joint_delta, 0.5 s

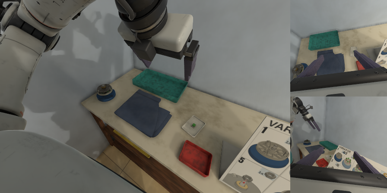R joints 166 28 77 133 -130 -112 2, 207 -379 349, 84 53 -13, 53 -85 2, 128. L joints 110 37 -68 125 -95 101 76, 433 103 371, 61 -11 -79, -18 -98 0, 128. Torso joints 356. Base. Head 26 44. Camera 144 36 529, 65 31 -69, 44 -90 0

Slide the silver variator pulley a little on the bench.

R500501501500500501499500 L509559432545460491556500 B500500500
